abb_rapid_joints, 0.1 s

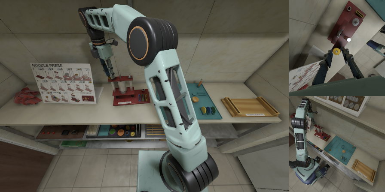R joints -28 37 19 60 -11 84 80, 495 365 248, 0 0 -100, -58 -81 0, 37. Torso joints 283. Base. Camera -2 137 616, 65 1 -76, 2 -100 0
MoveAbsJ [-28.1,36.7,18.6,60.3,-11.1,84.4,79.9], vmax, fine, tool0;
g_MoveTo 36.6;
Set_torso [283.3];
Set_base [0.0,0.0,0.0];

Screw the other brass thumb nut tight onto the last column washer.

MoveAbsJ [-27.4,34.5,19.1,60.7,-10.8,86.2,77.6], vmax, fine, tool0;
g_MoveTo 42.6;
Set_base [-0.1,-0.1,0.0];
